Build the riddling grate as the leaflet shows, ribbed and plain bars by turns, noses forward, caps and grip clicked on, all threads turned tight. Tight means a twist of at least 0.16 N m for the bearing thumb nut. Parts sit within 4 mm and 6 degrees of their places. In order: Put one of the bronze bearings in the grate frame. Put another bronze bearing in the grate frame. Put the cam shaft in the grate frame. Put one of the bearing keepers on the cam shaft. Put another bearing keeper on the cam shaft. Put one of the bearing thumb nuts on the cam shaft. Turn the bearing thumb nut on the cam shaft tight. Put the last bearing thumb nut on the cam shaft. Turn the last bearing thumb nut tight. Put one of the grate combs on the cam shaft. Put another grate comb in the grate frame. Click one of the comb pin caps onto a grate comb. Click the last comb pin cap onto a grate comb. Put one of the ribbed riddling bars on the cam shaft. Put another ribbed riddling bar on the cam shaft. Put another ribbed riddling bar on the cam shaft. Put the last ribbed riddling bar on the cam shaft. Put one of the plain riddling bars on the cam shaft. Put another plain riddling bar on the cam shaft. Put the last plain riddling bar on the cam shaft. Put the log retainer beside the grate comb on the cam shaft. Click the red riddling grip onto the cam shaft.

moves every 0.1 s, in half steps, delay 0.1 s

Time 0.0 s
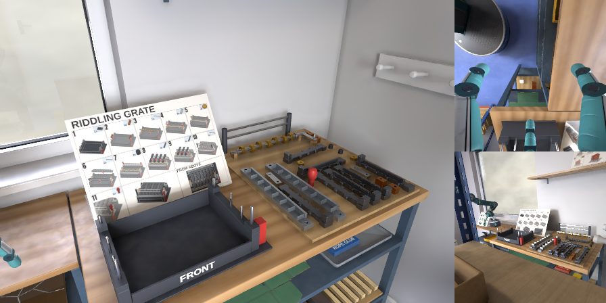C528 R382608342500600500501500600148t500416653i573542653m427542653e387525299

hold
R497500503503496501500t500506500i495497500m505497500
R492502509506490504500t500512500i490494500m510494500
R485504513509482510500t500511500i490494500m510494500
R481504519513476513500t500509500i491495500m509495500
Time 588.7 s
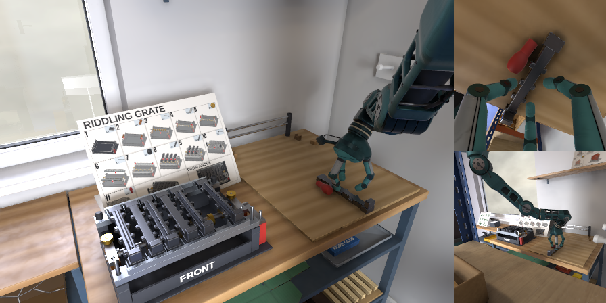C528 R586627441501600500588500547052t500466652i530517652m471517652e583549389

hold
hold
R500508500
R500516500501500503500
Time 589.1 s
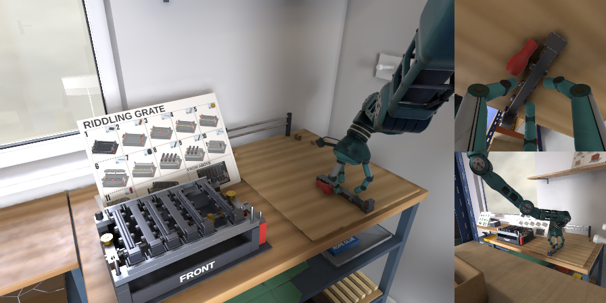C528 R586628441501600500588499547052t500466652i530517652m471517652e583549390

R499518502
R500516500
R498512499i500500501
hold
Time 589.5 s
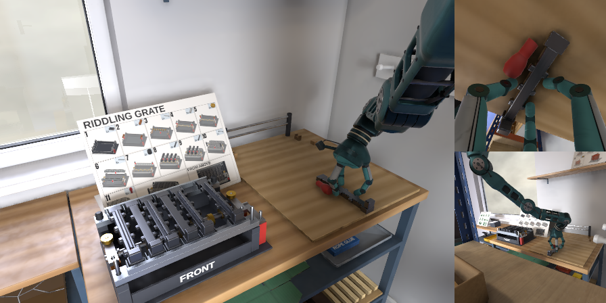C528 R586631441499600500588500547051t500466652i529517652m471517652e584547392

Ri500500501
Rt500502500i498499500m502499500
Rt500508500i493496500m507496500
Rt500512500i489494500m510494500
Rt500499500i489494500m510494500
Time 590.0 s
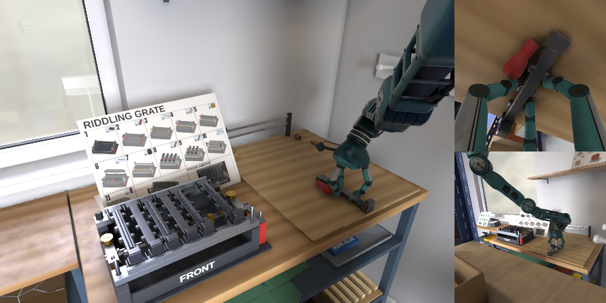C528 R586632441499600501588500547048t500468652i528516653m472516652e585547392

Ri488493499m510494500
Rt500509497i494496497m505497498
Rt500521493i484491489m516491490
Rt500526491i480489486m520489486
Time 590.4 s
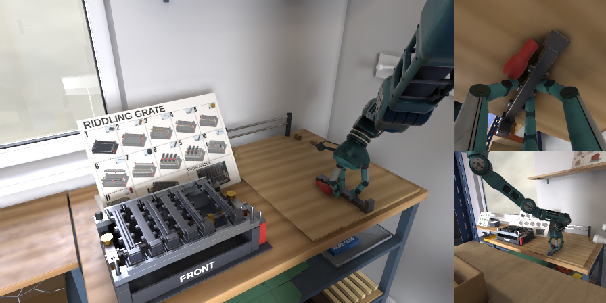C528 R586632441499600500588500547032t500468653i517510653m482510653e585547392

hold
Rt500525490i484491491m516491491
Ri486492491m514492491
Rt500526489i486492492m513492492
hold
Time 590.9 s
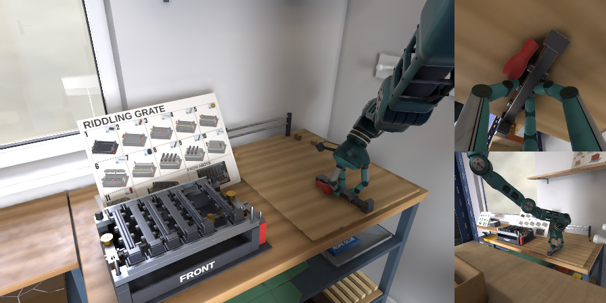C528 R586632441499600500588500547026t500469653i514508649m486508649e585546392

R500498500
R500492500
R500484500
R502468510t500528488i486490491m514490491
R504452521t500530486i483488489m517489489
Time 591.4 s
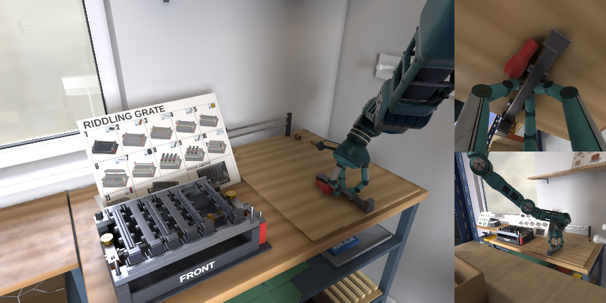C528 R586630441499600500588500547026t500469653i514508649m486508649e584548391

R507432540503500499500t500533484i480487486m520487486
R510422559507500499500t500534483i479486485m521486485
R511416570512500497500i479486485m520486485
R512416568517500496500i480486486m520486486
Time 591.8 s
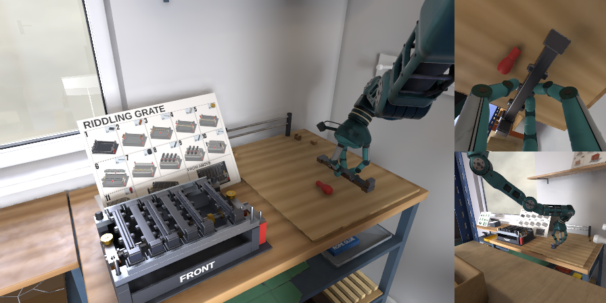C528 R588617451500600504588498547025t500469653i513508649m486508649e585544394

R510412567526500496500i481486486m520486486
R507412564532500496500i481486486m519486486
R499418552539500495500i481486486m519486486
R493422536544500493500t500534482i481486486m519486486
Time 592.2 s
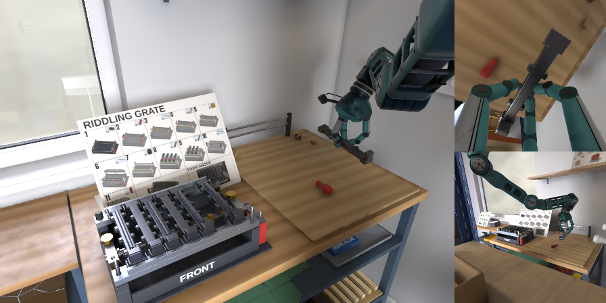C528 R590600465503597523588486546025t500469653i513507649m486508649e585541397

R484428513546498494500i481486486m519485486
R473432493545498497500i482485486m519485486
R453434473537498501500i482485486m519485486
R436436462529496504500i482485486m518485486
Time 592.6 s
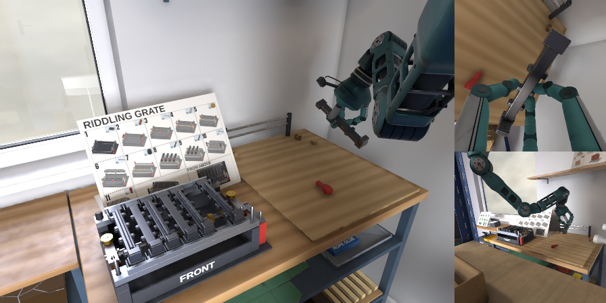C528 R586585468506585552587470539025t500469653i513507649m486508650e582552387

R419452456518496508500t500535482i482485487m518485486
R408470456511496511500i482485487m518485486
R400484455505494513500i483485487m518485486
R400492455503494514500i483485487m518485487
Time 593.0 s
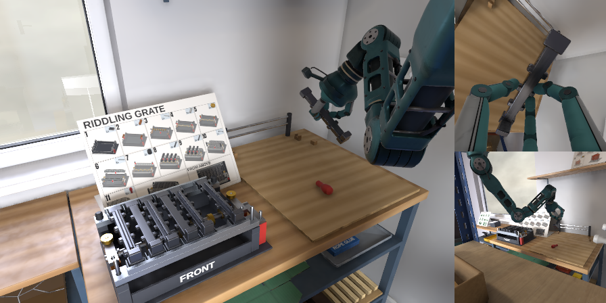C528 R568577460500578562587470538025t500469653i513507649m486508650e575560376

R401496451500494515500i483485487m518484487
R405496448497494516500i483485487m517484486
R405496446494492515500t500535481i483485487m517484486
R405496446490494513500i484485487m517484486
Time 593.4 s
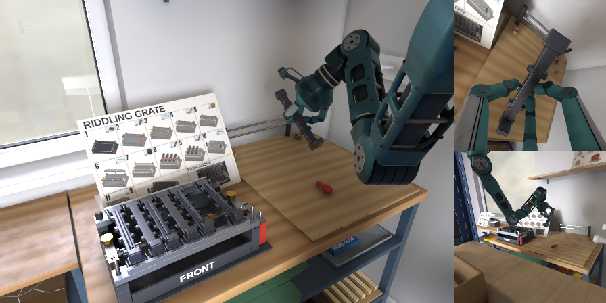C528 R547576450489578561589480542025t500469653i513507649m486508650e568565368

R405496448484494513500i484485488m517484487
R404496450480494511500i484485488m517484487
R402496456475494507500i484485488m517484487
R398494458472496503500i484485488m516484487
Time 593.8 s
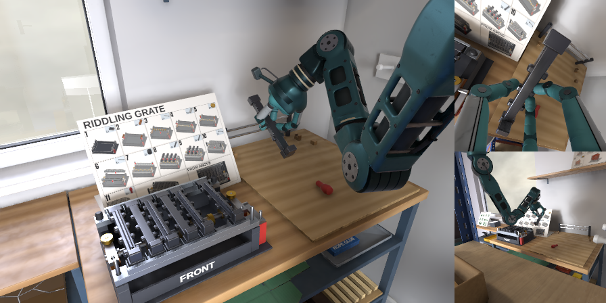C528 R527577439480584551588492547025t500469653i513507649m486508650e563566365

R397494462470496500500i485485488m516484487
R396494464467496495500i485485488m516484487
R401496457467498490500i485485489m516484488
R408496445470498489500t500536481i485484489m516484488
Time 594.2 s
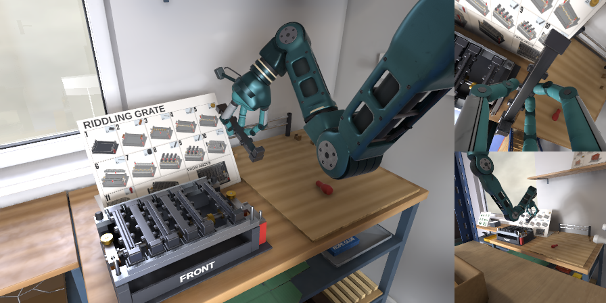C528 R505577430482593531587501550025t500469653i513507649m486508650e553562371

R425500426475498492500i485484489m515484488
R441506414482498492500i486484489m515484488
R459524408482498490500i486484489m515484488
R470544413483500488500t500536480i486484489m515484488
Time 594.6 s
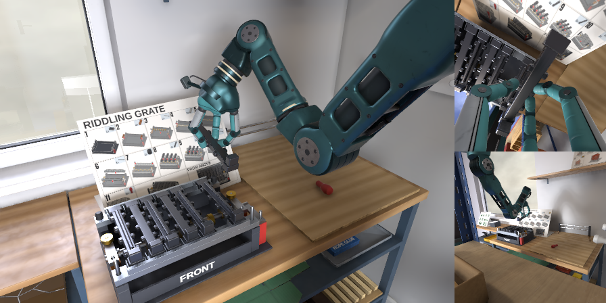C528 R490578415489598514586502550025t500469653i513507650m486508650e543560371

R483566434487500490500i486484489m515484488
R489580454492500492500i486484489m515484488
R495580476495500496500i487484489m514484488
R496568489i487484489m514484488
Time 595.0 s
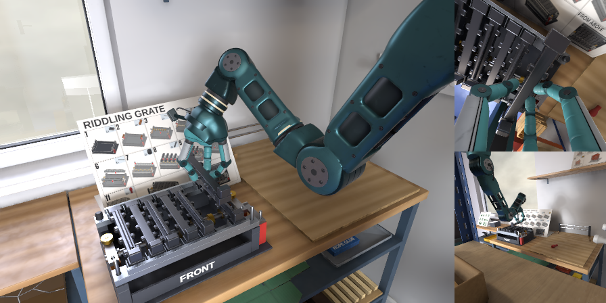C528 R487593402496600506586500550025t500469653i513507650m486508650e543563362

R499548497i487484489m514484488
R501532498i487484489m514484488
R500514500i487484489m514484488
R500502500i487484490m514484489
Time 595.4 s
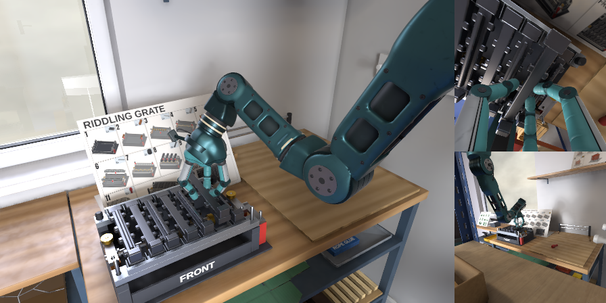C528 R486604401496600506586500550025t500469653i513507650m486508650e545565359

Ri488484490m513484489
Ri488484490m513483489
Ri488484490m513483489
Ri488484490m513483489
Ri488484490m513483489
Ri488484490m513483489
Ri489484490m513483489
Ri489484490m512483489
Ri489484490m512483489
Ri489484490m512483489
Ri489484491m512483490
R502502501497500501500i489484491m512483490
R501506503i490484491m512483490
R501506503497500501500i490484491m512483490
